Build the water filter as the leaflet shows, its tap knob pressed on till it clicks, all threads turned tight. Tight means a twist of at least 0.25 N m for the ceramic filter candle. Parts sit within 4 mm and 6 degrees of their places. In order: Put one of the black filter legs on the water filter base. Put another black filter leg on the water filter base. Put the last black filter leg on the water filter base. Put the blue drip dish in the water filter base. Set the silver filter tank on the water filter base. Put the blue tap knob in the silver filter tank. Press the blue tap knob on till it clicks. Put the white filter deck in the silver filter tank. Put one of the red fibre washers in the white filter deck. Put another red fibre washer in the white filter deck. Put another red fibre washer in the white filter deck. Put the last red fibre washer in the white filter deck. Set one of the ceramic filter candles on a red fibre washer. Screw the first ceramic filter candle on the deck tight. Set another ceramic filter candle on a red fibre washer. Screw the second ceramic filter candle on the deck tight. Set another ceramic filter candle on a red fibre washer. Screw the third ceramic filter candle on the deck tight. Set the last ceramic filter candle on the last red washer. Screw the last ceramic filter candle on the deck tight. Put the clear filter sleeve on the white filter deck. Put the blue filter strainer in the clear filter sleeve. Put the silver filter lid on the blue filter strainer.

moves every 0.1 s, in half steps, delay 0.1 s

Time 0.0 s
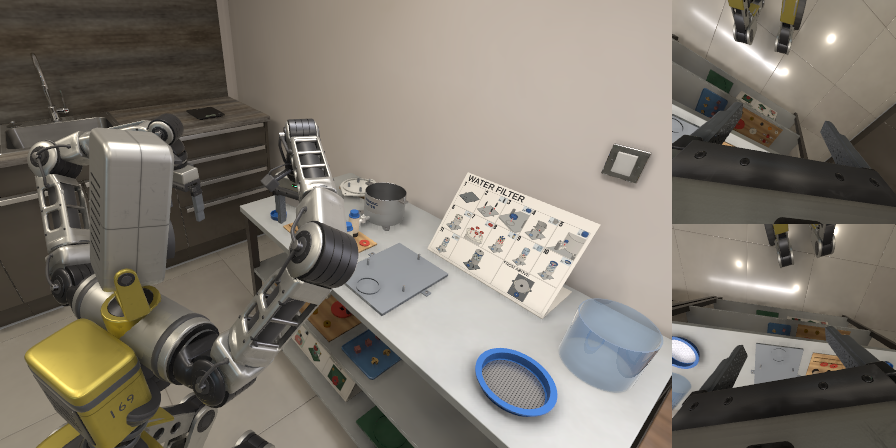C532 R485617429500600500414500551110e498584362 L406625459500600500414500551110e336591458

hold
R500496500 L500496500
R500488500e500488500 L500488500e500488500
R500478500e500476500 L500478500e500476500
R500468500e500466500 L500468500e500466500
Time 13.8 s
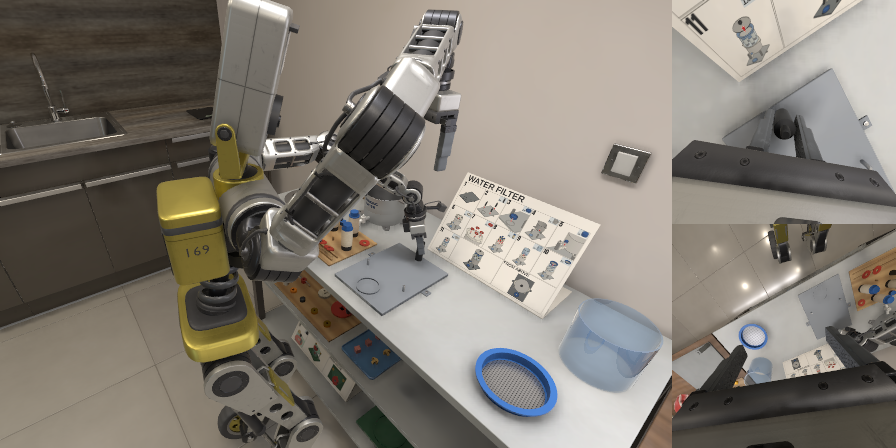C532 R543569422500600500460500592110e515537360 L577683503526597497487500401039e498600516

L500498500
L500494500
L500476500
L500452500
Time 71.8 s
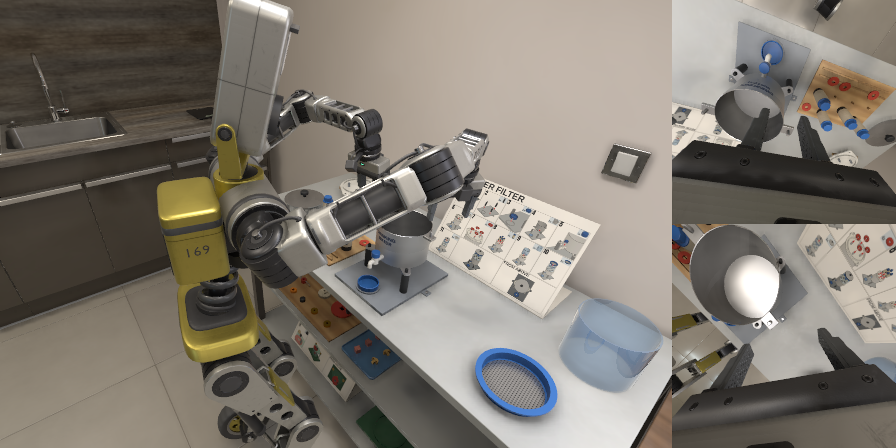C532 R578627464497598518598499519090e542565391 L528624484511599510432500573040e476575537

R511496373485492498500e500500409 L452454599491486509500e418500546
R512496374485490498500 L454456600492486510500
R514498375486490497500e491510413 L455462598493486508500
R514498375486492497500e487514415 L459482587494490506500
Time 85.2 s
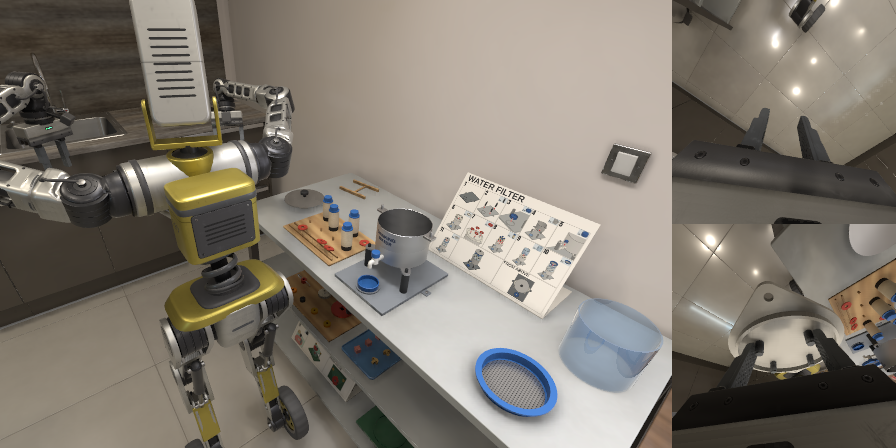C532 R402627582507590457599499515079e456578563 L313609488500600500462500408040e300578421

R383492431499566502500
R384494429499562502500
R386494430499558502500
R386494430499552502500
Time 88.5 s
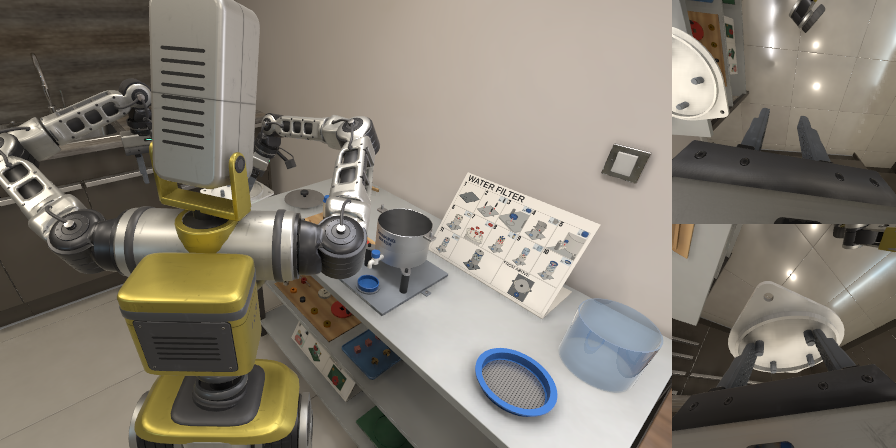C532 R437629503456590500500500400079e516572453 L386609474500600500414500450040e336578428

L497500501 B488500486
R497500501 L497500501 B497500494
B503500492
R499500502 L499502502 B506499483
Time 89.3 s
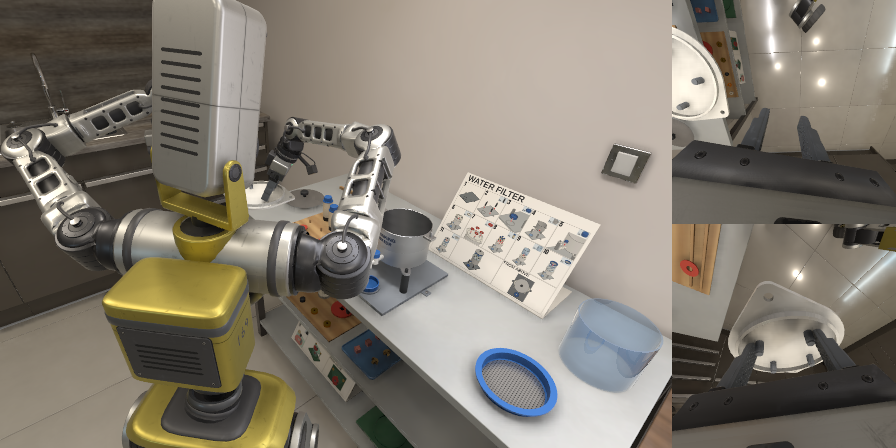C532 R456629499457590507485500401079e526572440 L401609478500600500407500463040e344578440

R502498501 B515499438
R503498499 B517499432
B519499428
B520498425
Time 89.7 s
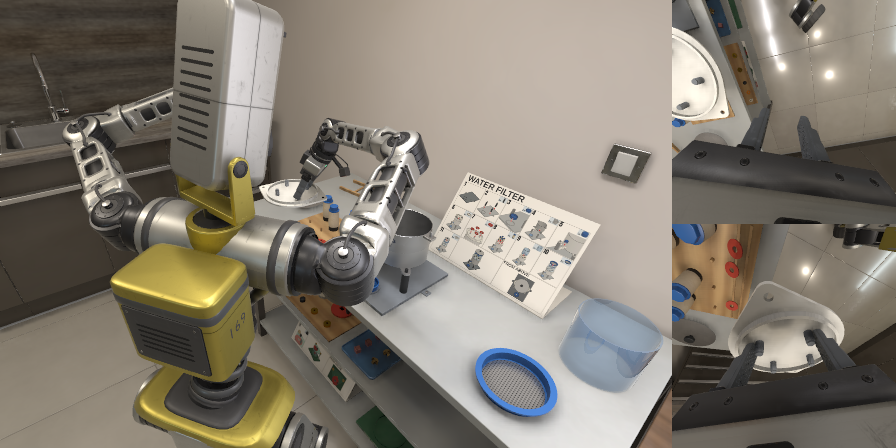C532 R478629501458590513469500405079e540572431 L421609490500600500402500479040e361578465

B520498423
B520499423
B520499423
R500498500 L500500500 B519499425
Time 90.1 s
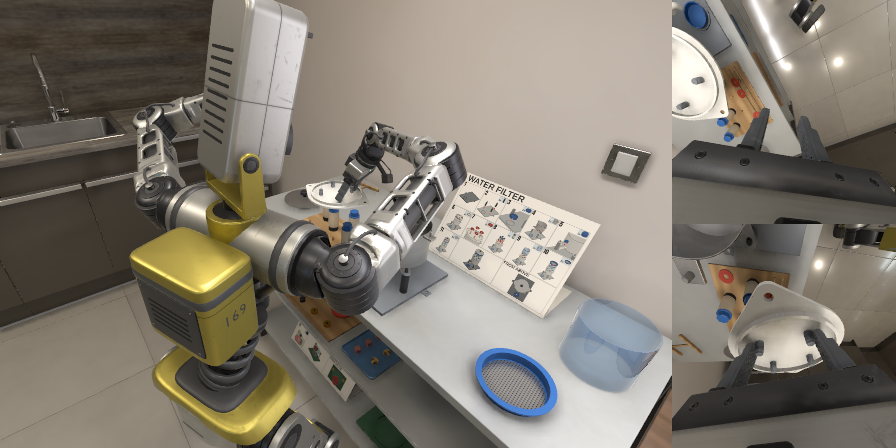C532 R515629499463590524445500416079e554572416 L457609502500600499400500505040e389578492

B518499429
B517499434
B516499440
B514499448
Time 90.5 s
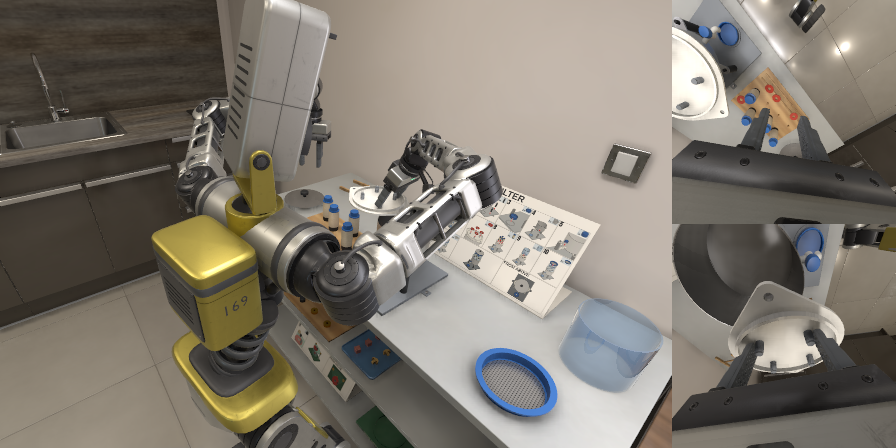C532 R541629490469590531430500429079e564572400 L485609506500600499403500525040e420578510

L498500499 B511499456
R497498501 B509499464
B507500474
L497500501 B504500484
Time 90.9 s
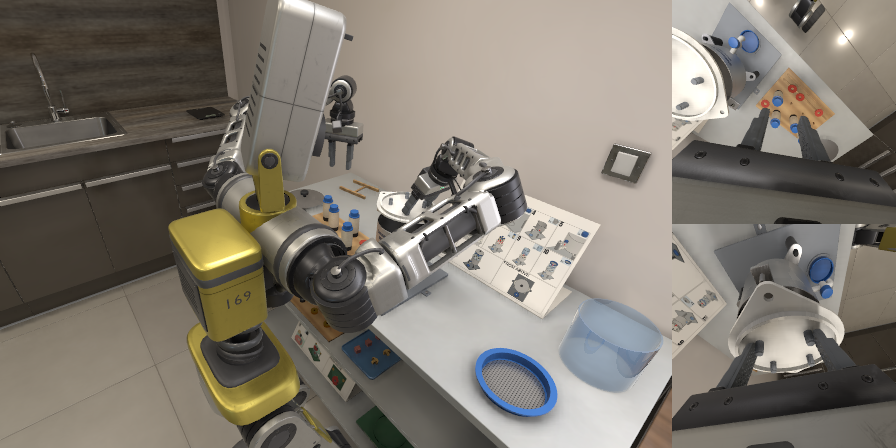C532 R562629479474590536419500442079e569572388 L508609503500600500409500541040e442578518

R496500503 L496500503
hold
hold
hold
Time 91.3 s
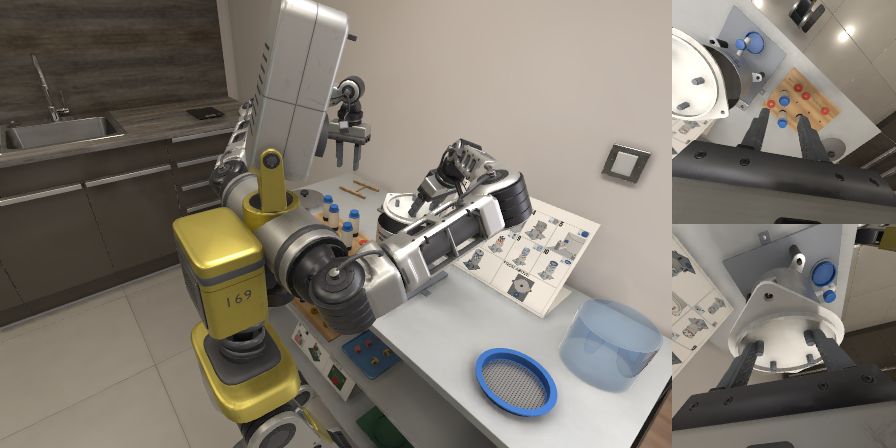C532 R564629477475590536417500444079e569572386 L512609503500600500410500543040e446578519

hold
hold
R491504513502496501500
R482512524502492501500
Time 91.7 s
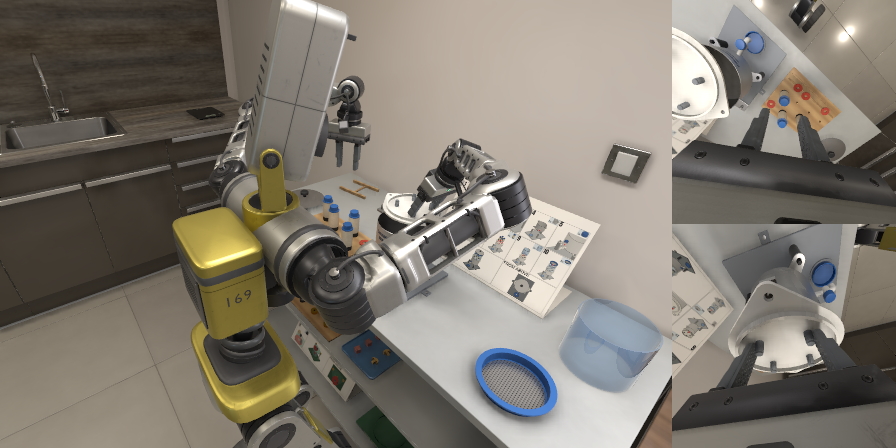C532 R564629477475590536417500444079e569572386 L512609503500600500410500543040e445578519

R483522523502492501500
R490528515503492499500
R496526507
R499518502
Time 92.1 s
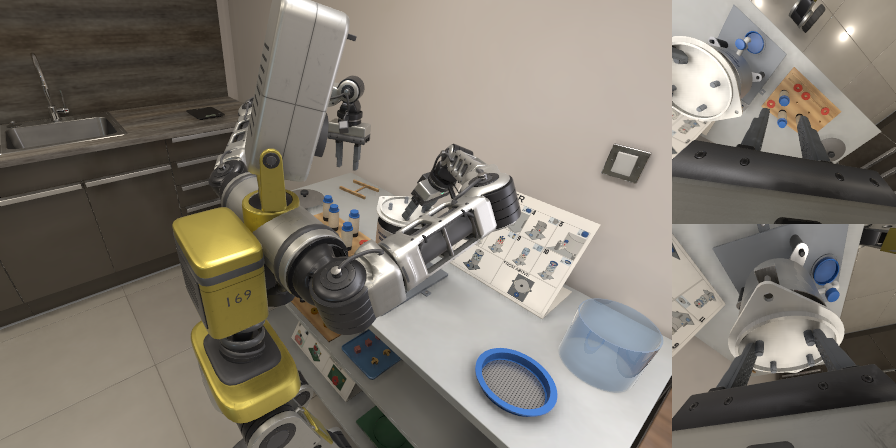C532 R561635482473589535421500438079e568576391 L512609503500600500410500543040e445578519

hold
R501502498
hold
hold
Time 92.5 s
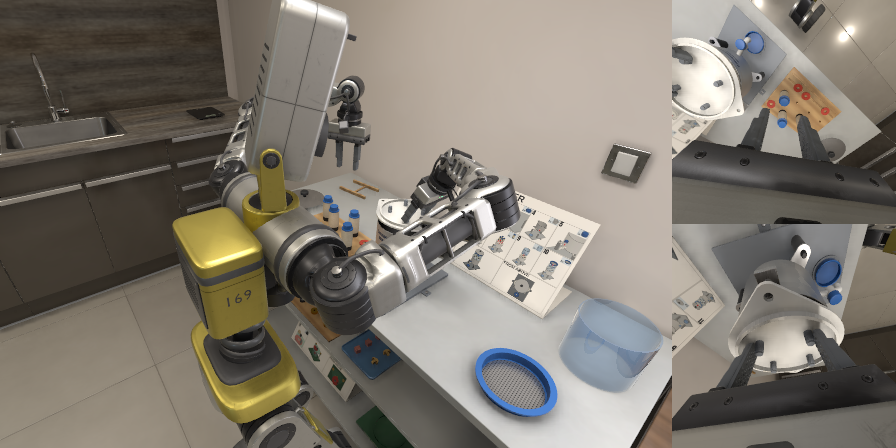C532 R561637482473589536421501438079e568577391 L512609503500600500410500543040e446578519

R500504500
R499512502499500502500
R499516502
R500516500
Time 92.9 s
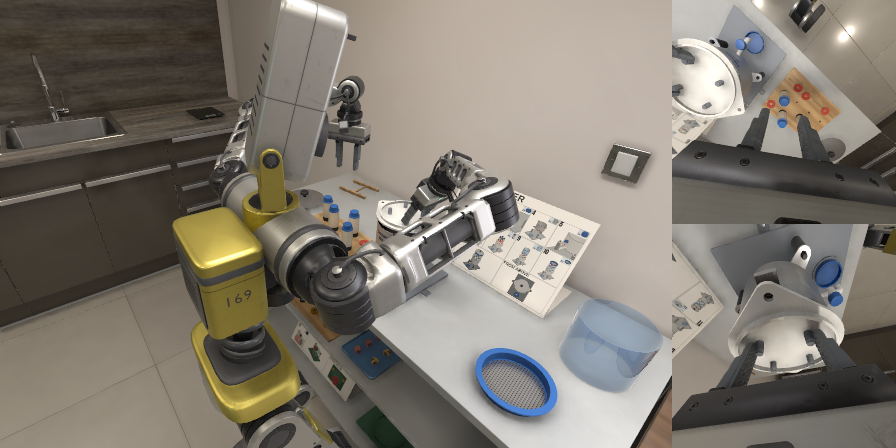C532 R561639482472589535421500438079e568578392 L512609503500600500410500543040e446578519

R498510499
hold
R500500500
hold
R500500500
R500508500
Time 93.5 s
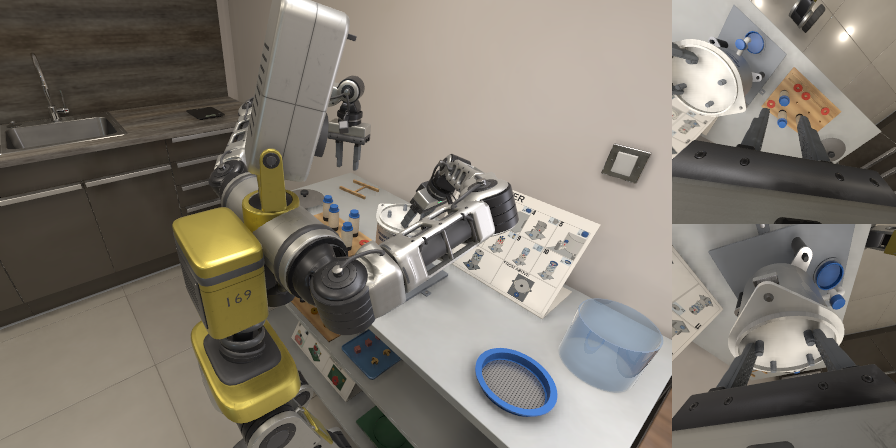C532 R561641482472589535421500439079e569579392 L512609503500600500410500543040e445578519

R500516500
R500512500
R500504500
hold
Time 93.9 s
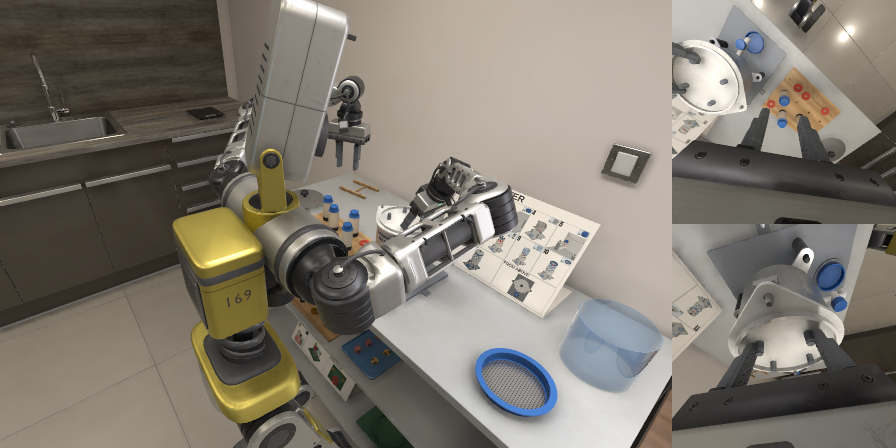C532 R561643482472589535421500438079e569580392 L512609503500600500410500543040e446578519

hold
R500506500500500500510 L500500500500500500505
R500506500500500500509
hold
hold
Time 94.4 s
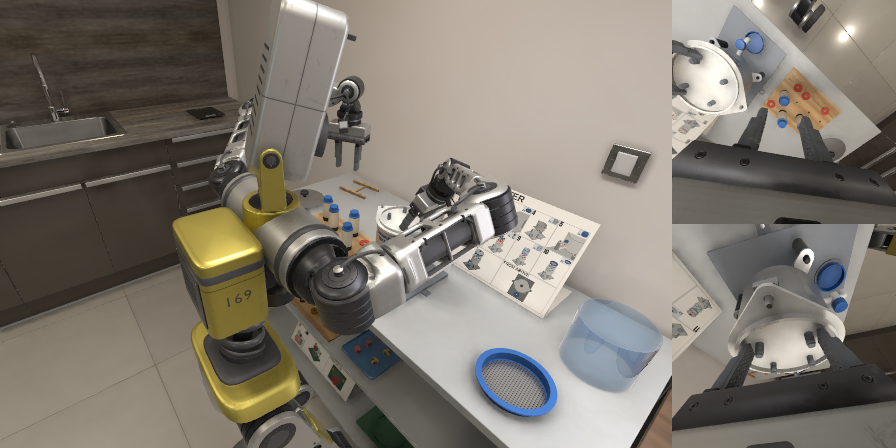C532 R561643482472589535421500438088e569581392 L512609503500600500410500543045e445578519

R498488499 L495514504500492500500
R498466499 L489538512500478500500
R502440497 L480566519500456500500
R503416490 L474590527500432500500
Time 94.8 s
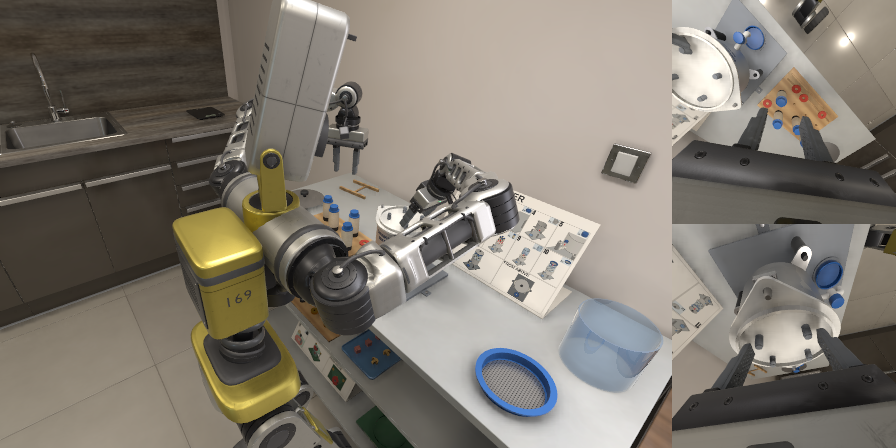C532 R561638482472589535421500438088e569579392 L510615505500600500405500532045e443580519

R507404472497496498500 L469602531500416500500
R513408443492490493500 L469600531500408500500
R520426418490486490500 L474600527500404500500
R527448398488484489500 L477602521502404501500e467528498
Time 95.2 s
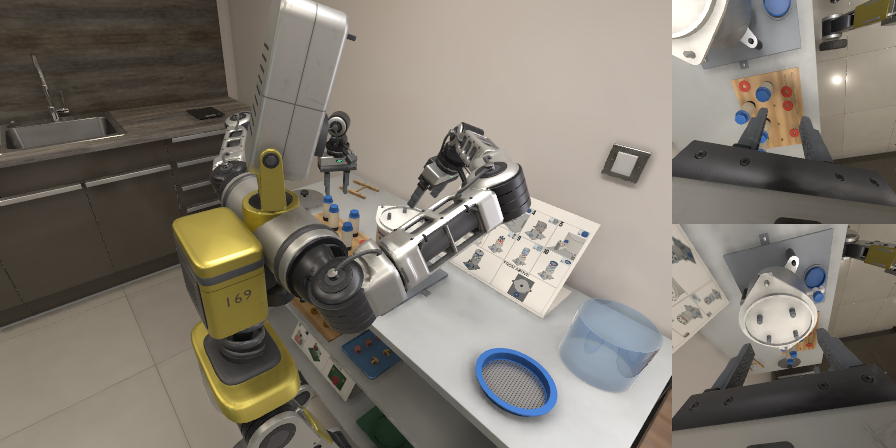C532 R563620475473591532423500436088e568569386 L504635511500600499403500476045e433589520

R528466387486482488500 L481608517502406501500e476522498
R529480381484480487500 L486614513501410498500
R532486380484478484500 L491614509501428498500
R532488380485478482500 L495610504500456500500
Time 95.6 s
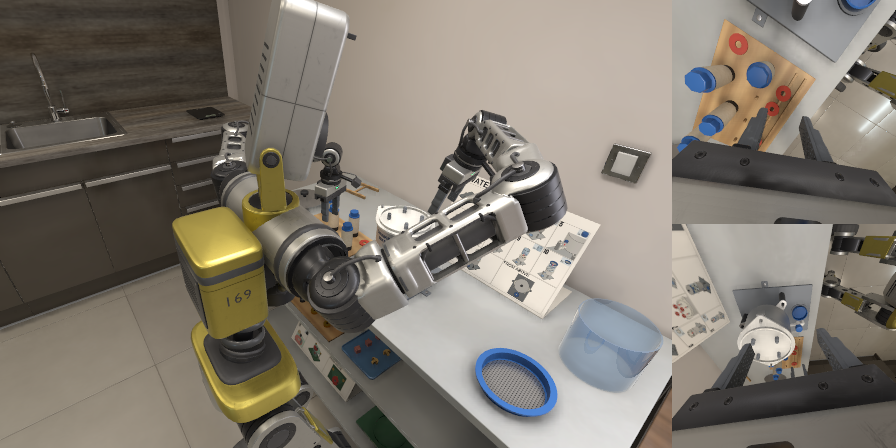C532 R569611448480596518434501425088e570561369 L500662515500600500448500415045e429595520

R532488380486480483500 L499592502500480500500
R533488379486480483500 L499566502
R533488379488480484500e489498412 L499538502
R534490381490482485500e485504412 L500514500
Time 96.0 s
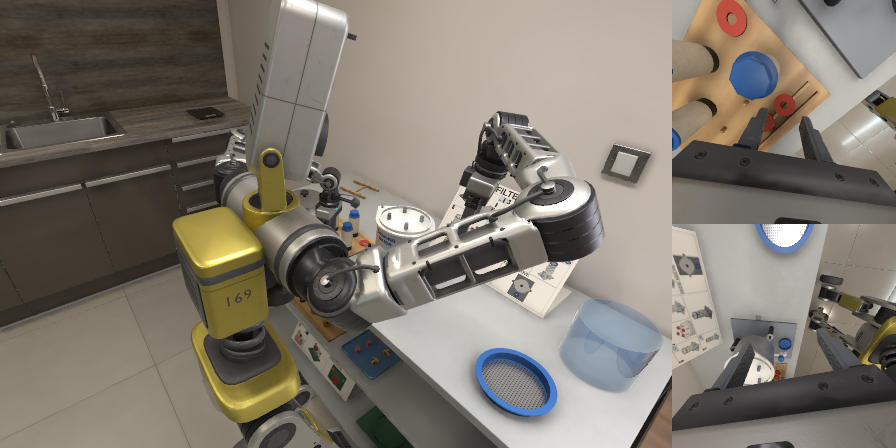C532 R576608421491599507447501415088e570559349 L499681515500600500461500408045e431601520

R530502393491484488500
R525520409491488491500
R516524438495492493500
R508510473 L500500500
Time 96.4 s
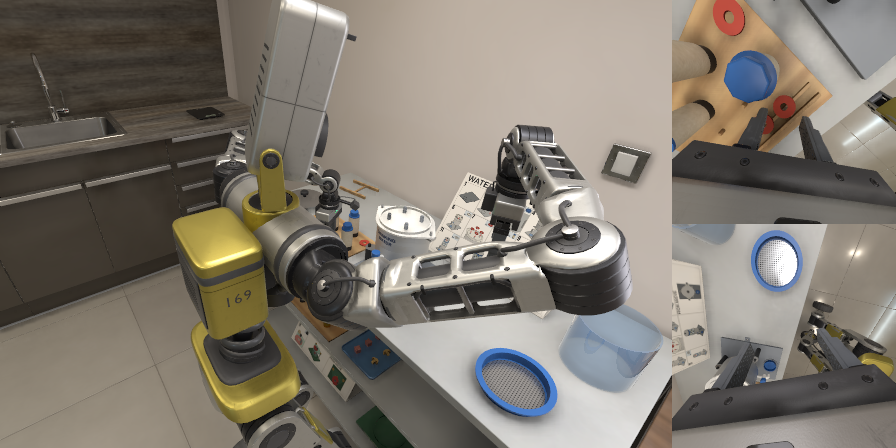C532 R582609399499600501456500410088e567563331 L499681515500600500461500408045e432602520

R502498492498500499500
hold
hold
hold
hold
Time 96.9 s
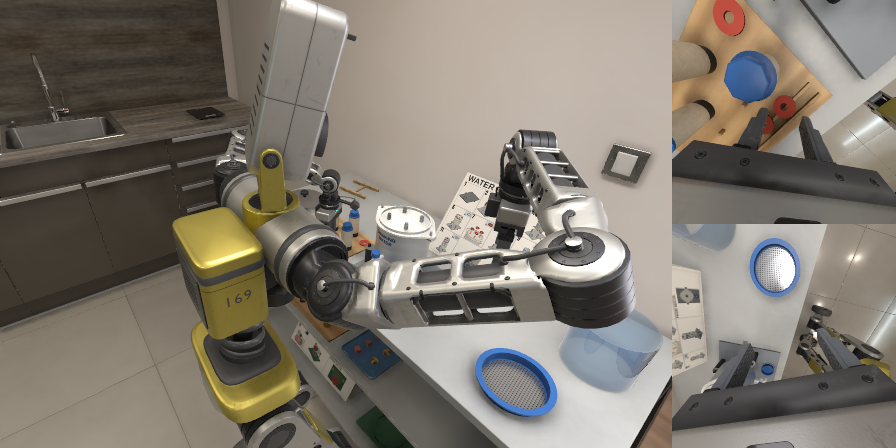C532 R583610397500600500456500410088e567564327 L499681515500600500460500408045e432602520

L502498501497482501500e506494501
L502496501494464503500
L503494499489450503500
L505496498487438502500
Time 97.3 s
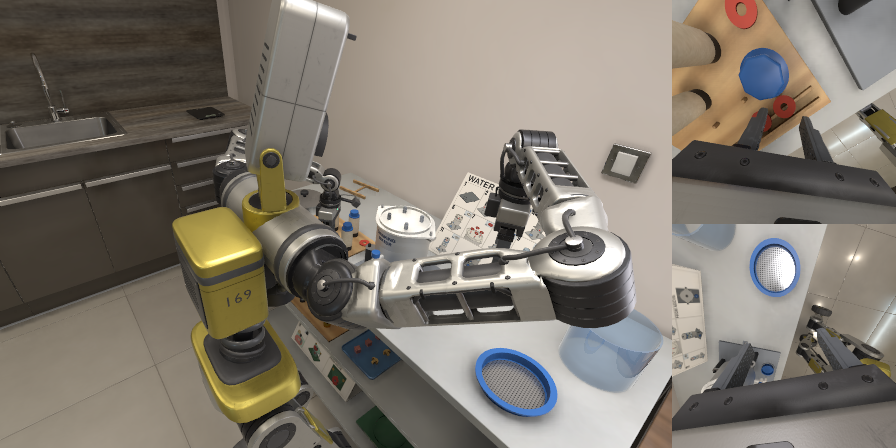C532 R583610397500600500456500410088e567564328 L500681515499600496478496403045e432601521

L504496500488436500500
L506498501489442499500
L503502502492460498500
L502508501494478499500
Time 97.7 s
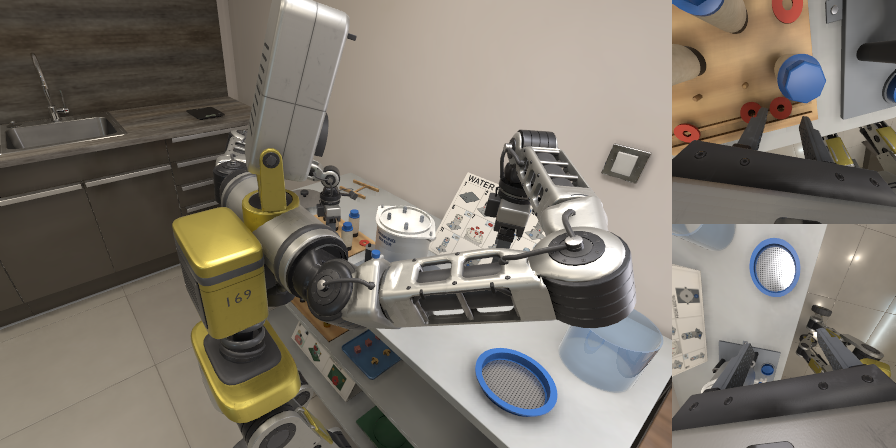C532 R583610397500600500456500410088e567564328 L501680515503599488523487403045e431602520

L502506501498490499500
L502502501500498500500
hold
L500500500
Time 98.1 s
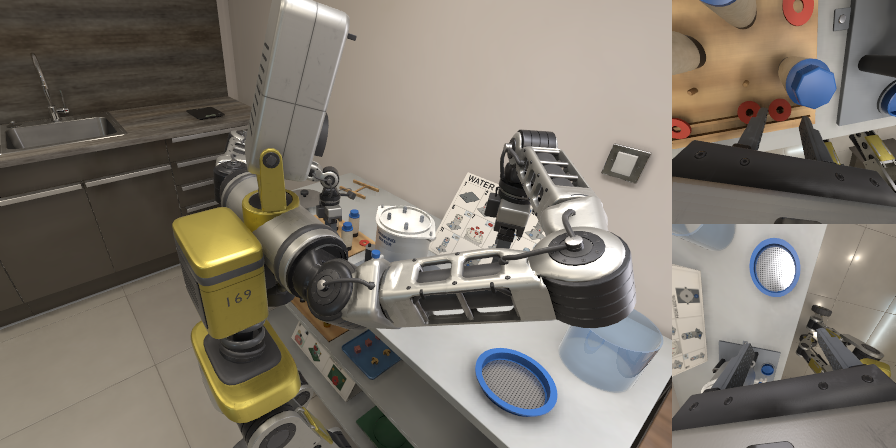C532 R583610397500600500456500410088e567564328 L501681516504599486529486406045e431602520

hold
hold
hold
L498500499
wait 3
L500512500
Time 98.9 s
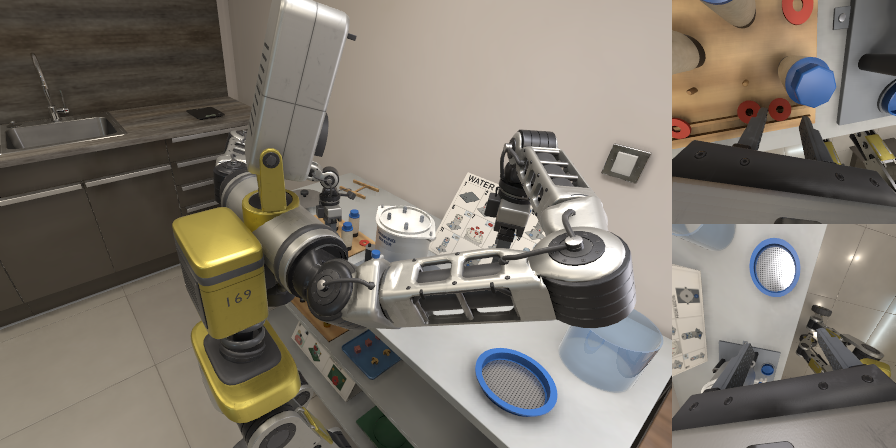C532 R583610397500600500456500410088e567564328 L501681515504599486529486405045e431602520

L502524501
L503532499
L501536498
L500532500
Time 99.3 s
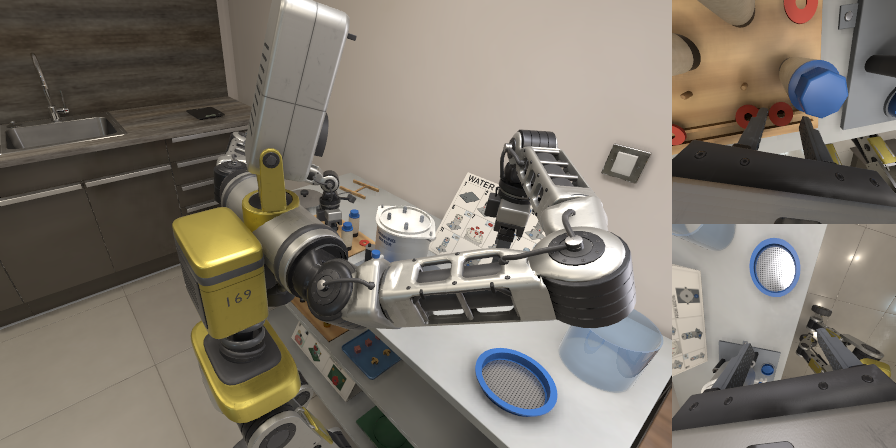C532 R583610397500600500456500410088e567564328 L501684516504599486529486405045e432603520

L498526499e511502501
L500514500
hold
L500500500
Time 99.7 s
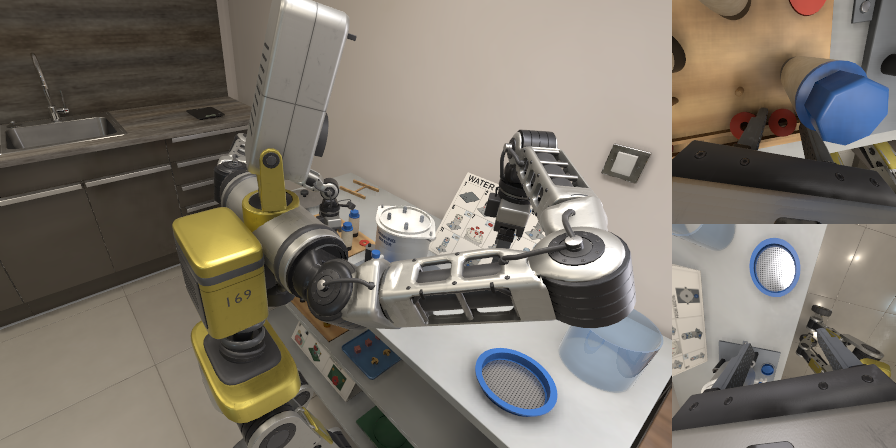C532 R583610397500600500456500410088e567564328 L501691515504599486529486405045e434604521

hold
L500500500500500500460
L500500500500500500460
L500500500500500500466
hold
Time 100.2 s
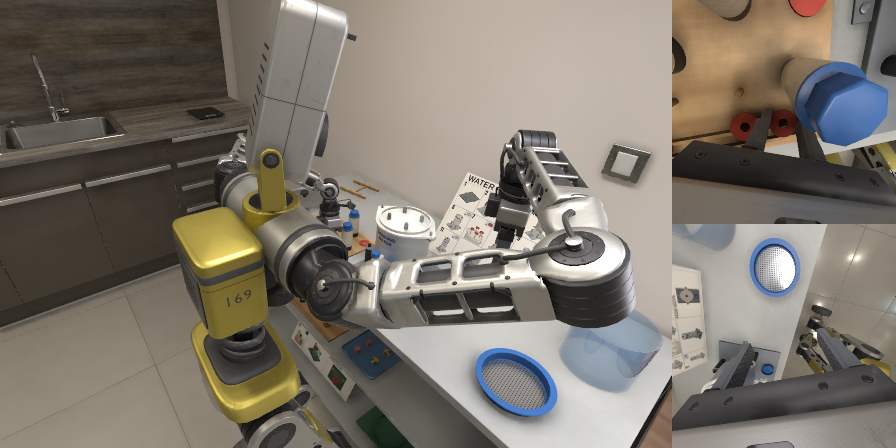C532 R583610397500600500456500410088e567564328 L501691515504599486529486405034e434604521

L500496500
L500474500
L501448498
R500500500 L506418497501502498500
L513394493501502498500
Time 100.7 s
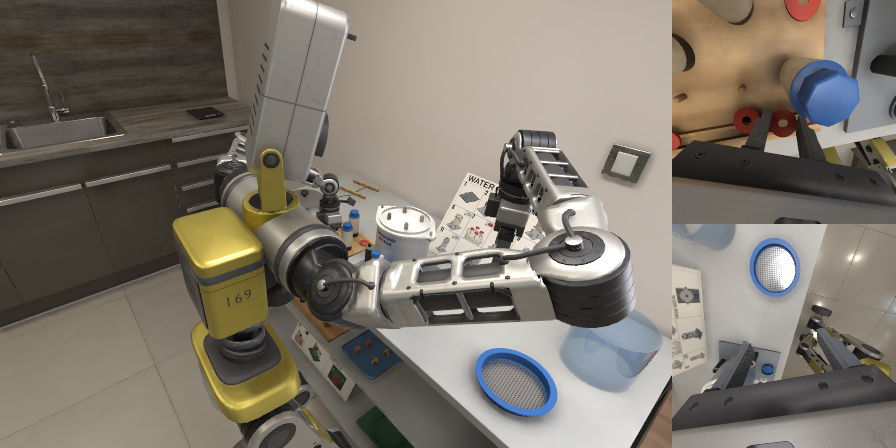C532 R583610397500600500456500410088e567564328 L501685515504599486529486405034e432603521

L526384489503504495500
L538386485507508492500
L551392478509510489500e521466503
L564400471509510487500
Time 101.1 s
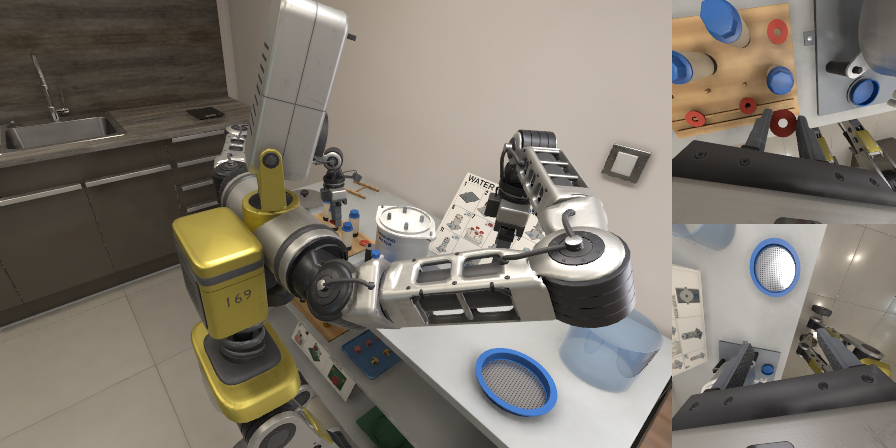C532 R583610397500600500456500410088e567564328 L505664514507599489526487404034e431597520

L577408467508510486500
L588420464508512486500
L597432460509512484500
L604442457509510484500
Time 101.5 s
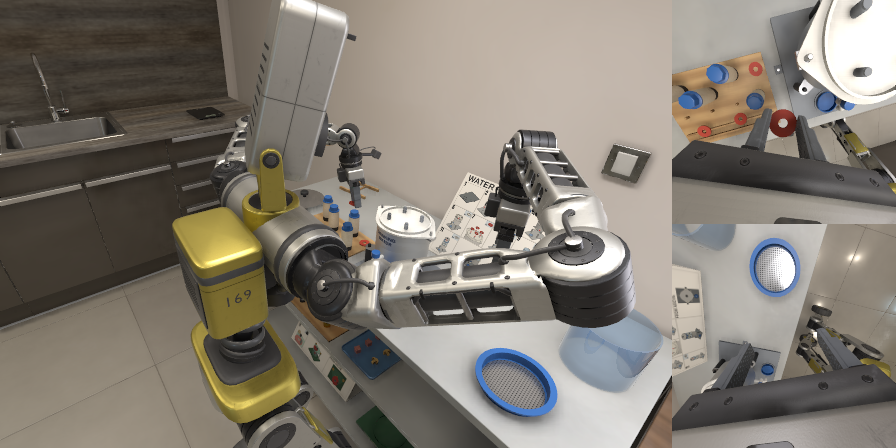C532 R583610397500600500456500410088e567564328 L523640506518598495516492402034e442590521

L608454454509510484500e588470485
L611466452507510483500e590472477
L614478451507508483500
L613492453506508485500
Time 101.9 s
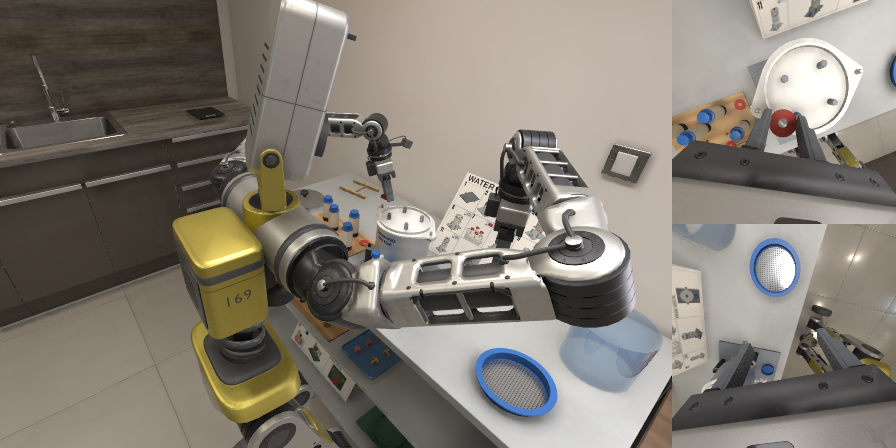C532 R583610397500600500456500410088e567564328 L547629496529596499507497400034e463583518

L596514462504506489500
L573534472502504492500
L538538485
L511534497
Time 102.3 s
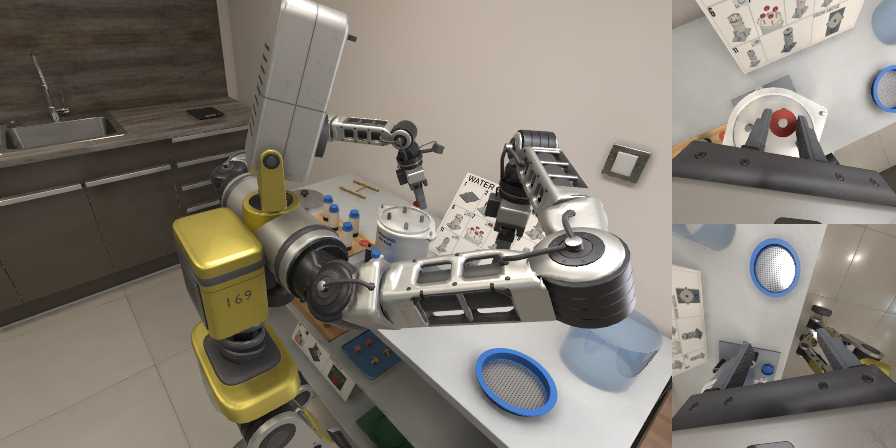C532 R583610397500600500456500410088e567564328 L568631487536593501502500400034e480584511

L502518501501500498500
L499506502
hold
hold
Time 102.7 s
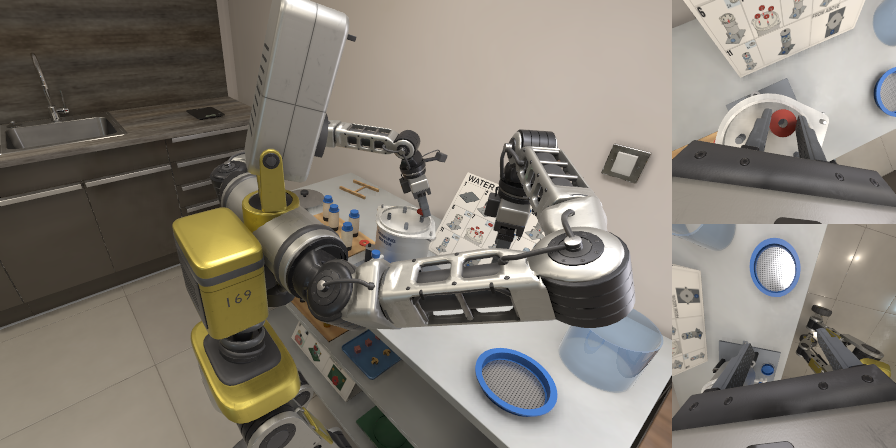C532 R583610397500600500456500410088e567564328 L570636486538593501502500400034e481586510

L499502502500500496500
L498504503499500493500
L498506503
L501506503499500497500
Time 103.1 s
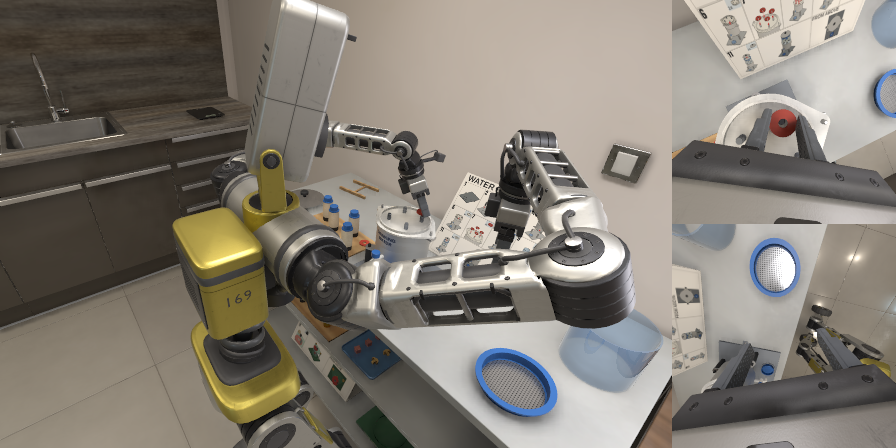C532 R583610397500600500456500410088e567564328 L570636486540592501502500400034e480587511

L502506501
L500508500
L498516499
L498522499
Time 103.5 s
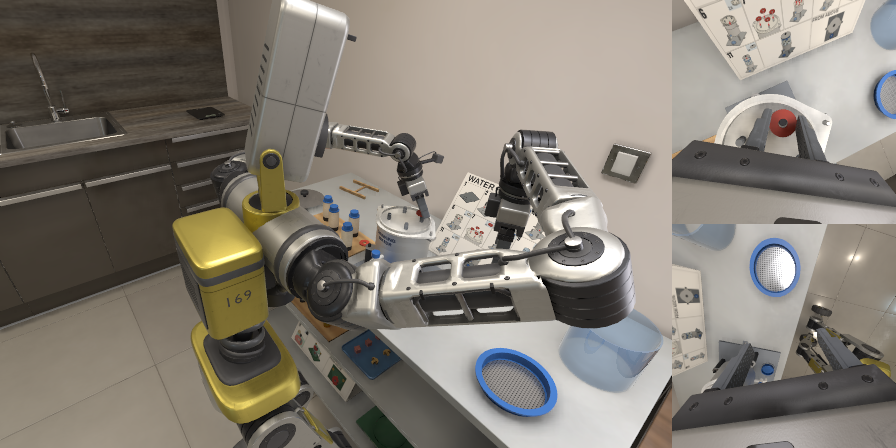C532 R583610397500600500456500410088e567564328 L570637487541591501502500400034e479588512

L500524500
L500524500
L500516500
hold
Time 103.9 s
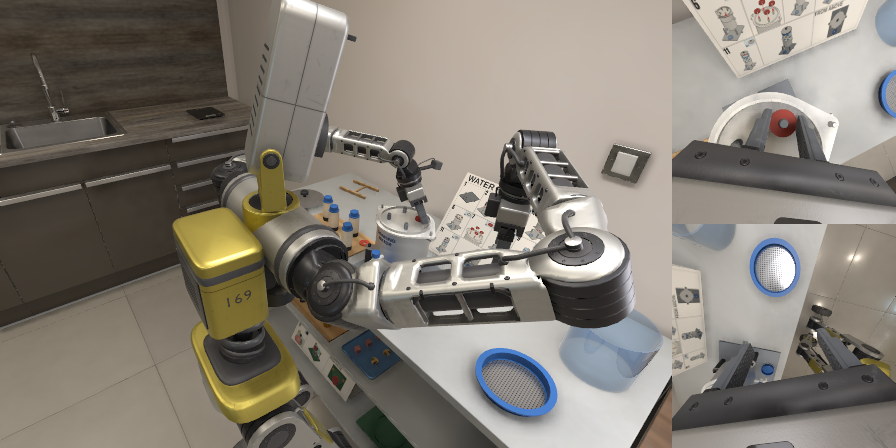C532 R583610397500600500456500410088e567564328 L570642487541591501502500400034e479590512

hold
L500500500500500500510
L500500500500500500509
hold
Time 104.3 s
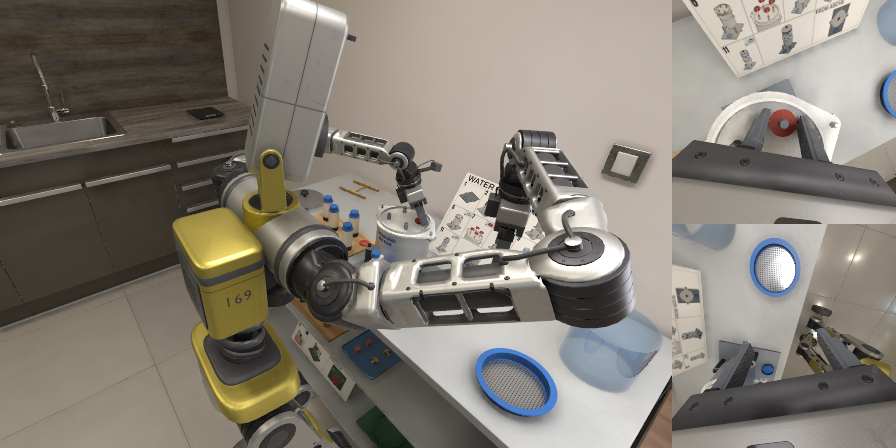C532 R583610397500600500456500410088e567564328 L570643487541591501502500400044e480590512

hold
L500496500
L500476500
L499452502
L489436508501498503500
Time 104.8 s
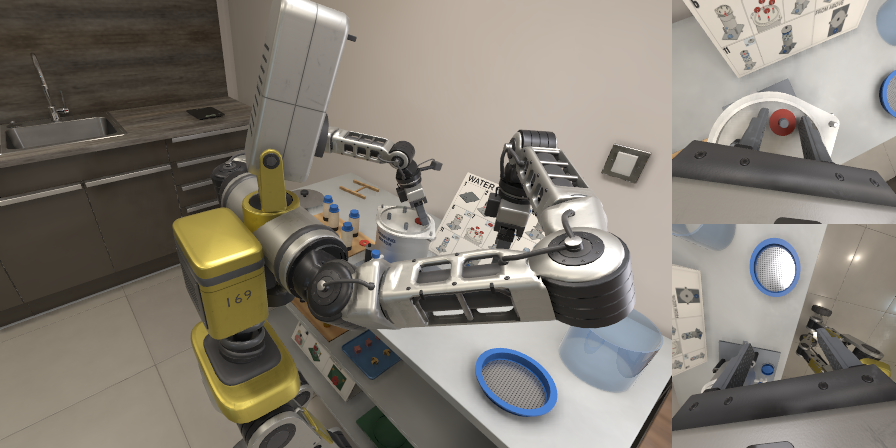C532 R583610397500600500456500410088e567564328 L570642487541591501502500400043e479589512

L475436516500496504500
L442462539501490507500
L410496560500482512500e427486528
L396516568498476515500
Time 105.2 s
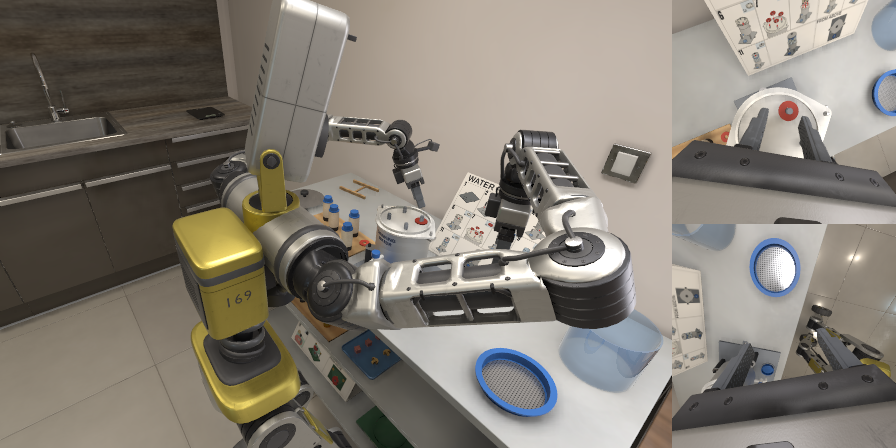C532 R583610397500600500456500410088e567564328 L563629491538592503506501400043e474584514

L393526569497474519500
L391530570496474520500
L391530570493472521500
L392530568493470521500
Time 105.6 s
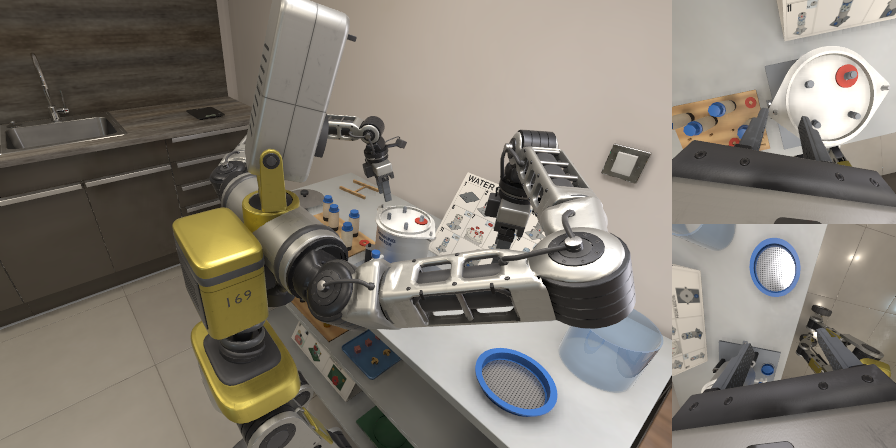C532 R583610397500600500456500410088e567564328 L539634507525596507525500403043e455585520

L392530568492468523500
L392530566490468522500
L392528566488468521500e431512496
L392528566489468519500
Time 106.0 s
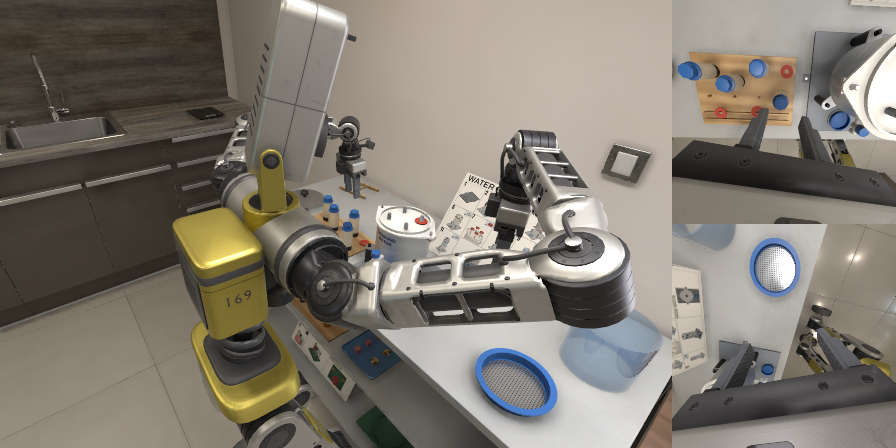C532 R583610397500600500456500410088e567564328 L515640522508600504547500412043e438590521

L393530564489470519500
L397542562488472518500
L404554559487474516500
L415572551488476514500
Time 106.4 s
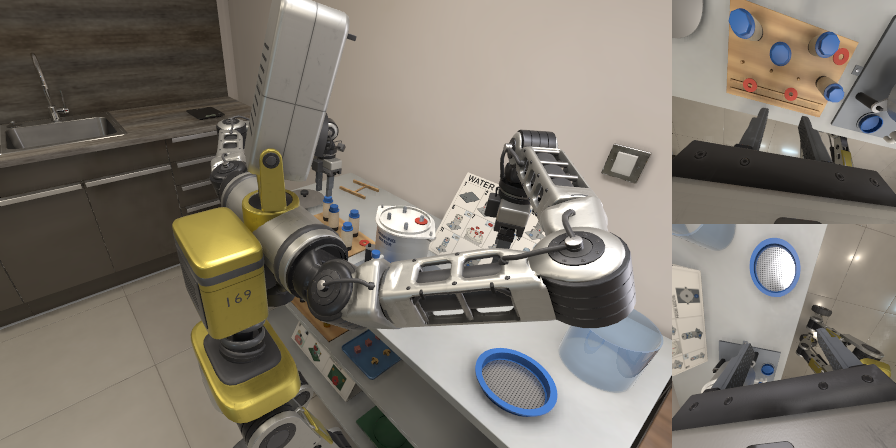C532 R583610397500600500456500410088e567564328 L491648536494600495567500425043e425593519

L427588544490478510500
L448600533493484508500
L466602520497490505500
L485582510499496502500
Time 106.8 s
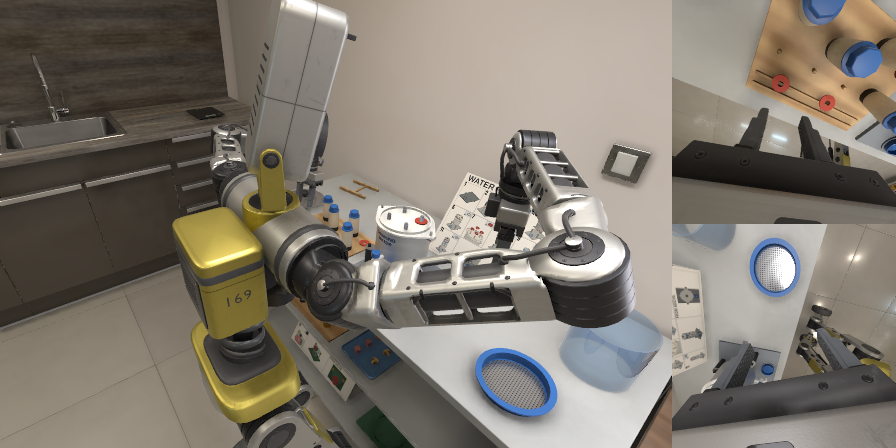C532 R583610397500600500456500410088e567564328 L475667546487598485578500437043e421598518

L495556504e513504505
L500528500
hold
L500500500
